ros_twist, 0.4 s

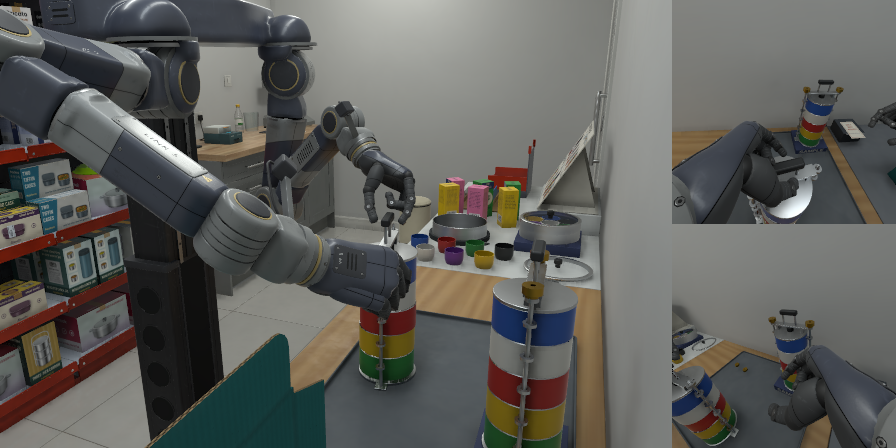R 447 -260 288, -8 71 -70, 98 20 9, 24, tips 15 19 125, 15 74 125, 6 43 74, -10 40 66, -21 39 59. L 377 2 310, 10 -63 -77, -99 -16 0, 21, tips 15 -22 124, 15 -72 125, 6 -44 73, -10 -41 64, -22 -40 57. Base. Camera 660 -882 575, -38 88 -29, 92 39 -2

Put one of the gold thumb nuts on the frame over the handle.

right_twist: {linear: {x: 0.000, y: 0.000, z: 0.000}, angular: {x: 0.00, y: 0.00, z: 0.00}}
right_gripper: {position: 0.024}
right_thumb: {thumb_x: 0.000, thumb_y: 0.000, thumb_z: 0.000}
right_index: {index_x: 0.000, index_y: 0.000, index_z: 0.000}
right_middle: {middle_x: 0.000, middle_y: 0.000, middle_z: 0.000}
right_ring: {ring_x: 0.000, ring_y: 0.000, ring_z: 0.000}
right_little: {little_x: 0.000, little_y: 0.000, little_z: 0.000}
left_twist: {linear: {x: 0.000, y: 0.001, z: 0.036}, angular: {x: 0.00, y: 0.00, z: 0.00}}
left_gripper: {position: 0.021}
left_thumb: {thumb_x: 0.000, thumb_y: 0.000, thumb_z: 0.000}
left_index: {index_x: 0.000, index_y: 0.000, index_z: 0.000}
left_middle: {middle_x: 0.000, middle_y: 0.000, middle_z: 0.000}
left_ring: {ring_x: 0.000, ring_y: 0.003, ring_z: 0.000}
left_little: {little_x: 0.002, little_y: 0.000, little_z: 0.003}
cmd_vel: {linear: {x: 0.000, y: 0.000}, angular: {z: 0.000}}
